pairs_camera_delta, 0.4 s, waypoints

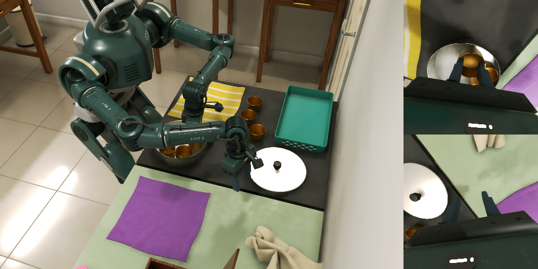R 126 147 1197, 14 77 62, -64 55 -54, 50. L -22 8 1395, 2 71 71, -13 70 -70, 32. Base. Camera 1057, -2 -71 -70

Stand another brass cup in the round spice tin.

R: position x=+0 y=+1 z=-1 | L: position x=+4 y=+24 z=+12 rotation rx=+0.0 ry=+0.1 rz=+0.1 grip=-10 | base forward=-1 left=+0 turn_left=+0.0
